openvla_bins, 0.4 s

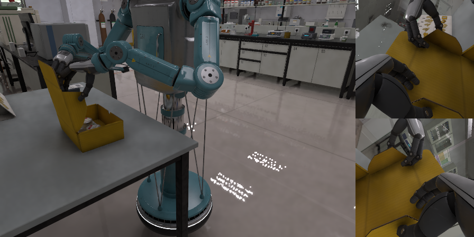R -465 -138 905, -23 97 -2, 15 1 -99, 47, tips 17 16 124, 21 77 125, 4 78 125. L -351 -85 781, -45 87 21, 87 48 -13, 48, tips 16 -15 124, 21 -78 126, 3 -79 125. Base. Camera 1247, -1 -91 -41

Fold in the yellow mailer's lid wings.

112 107 135 141 77 118 117 127 128 128 128 128 128 128 128 128 140 120 105 115 178 138 117 128 128 128 128 128 128 128 129 128 128 128 128
